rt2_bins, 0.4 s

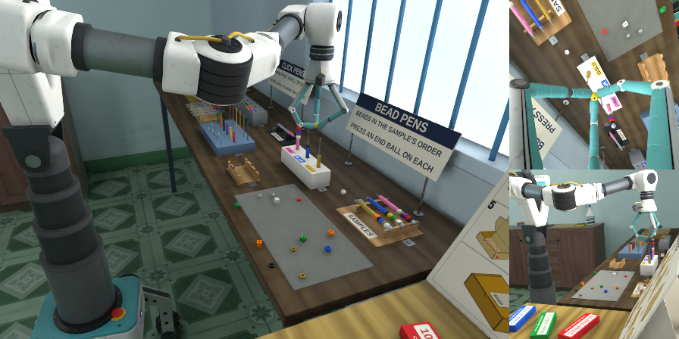R 693 -26 138, 0 0 -100, -62 78 0, 9, tips 0 -10 167, 10 6 167, -10 6 167. Base. Camera 332 -883 506, 19 87 -46, 98 -22 0

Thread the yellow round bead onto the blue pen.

0 127 152 128 128 128 128 255 128 128 128 128 128 128 128 128 128 128 128 128
